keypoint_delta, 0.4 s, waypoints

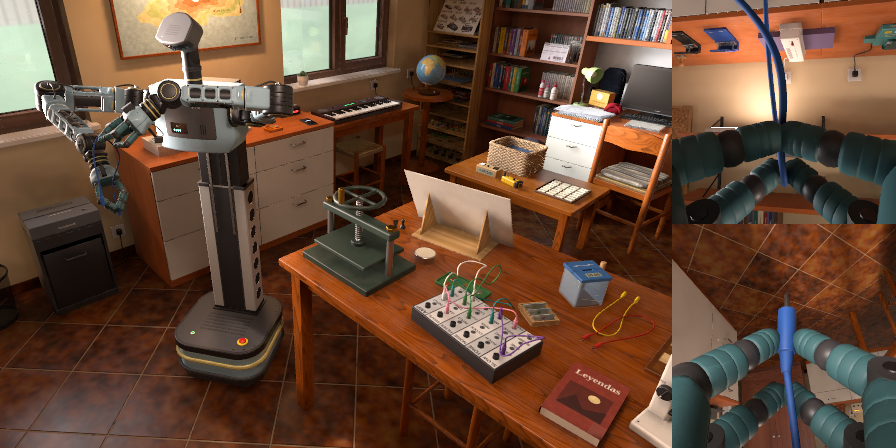R -684 677 1378, 41 76 -50, 85 -12 52, 5, tips 19 -9 131, 19 12 131, -19 5 130, -19 -5 130. L -630 443 1296, -74 50 -45, 52 0 -85, 0, tips 19 4 109, 19 -7 109, -19 -6 129, -19 7 129. Base. Camera 1730, 0 47 88, 100 0 0

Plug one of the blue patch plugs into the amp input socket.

R499500500505500502497501497t500515493i500475486m500480488r500520488 L499500500t500486488i500521478m500503499r500496499 B507497509
